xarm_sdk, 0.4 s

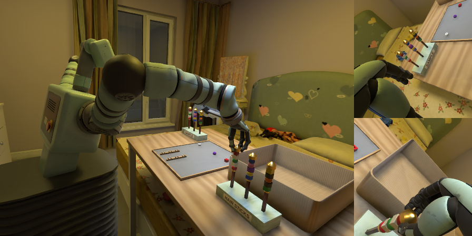R 420 -557 969, -1 0 -100, 96 -27 -1, 18, tips 11 24 104, 18 54 105, 3 54 105. L 530 240 1078, 0 0 -100, -77 64 0, 81, tips 13 10 103, 18 -89 104, 3 -90 105. Base. Camera -140 -858 1209, 66 71 -23, 74 -67 5
right.set_servo_cartesian([420.4, -557.3, 969.3, -179.3, 0.3, 74.5])
right.set_gripper_position(187)
right.move_thumb(11.3, 23.8, 104.0)
right.move_index(17.6, 54.3, 105.3)
right.move_middle(2.8, 54.1, 104.7)
left.set_servo_cartesian([529.7, 240.1, 1077.7, -179.9, -0.1, -129.8])
left.set_gripper_position(850)
left.move_thumb(12.8, 10.3, 103.3)
left.move_index(17.8, -89.0, 104.3)
left.move_middle(3.4, -89.5, 105.2)
base.move(0.0, 0.0, 0.0)

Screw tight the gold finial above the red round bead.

right.set_servo_cartesian([421.1, -557.7, 970.4, -179.5, 0.4, 47.8])
right.set_gripper_position(26)
right.move_thumb(14.3, 39.4, 99.1)
right.move_index(16.9, 42.4, 101.6)
right.move_middle(3.2, 49.1, 102.8)
left.set_servo_cartesian([529.8, 240.2, 1077.6, -179.9, -0.1, -129.8])
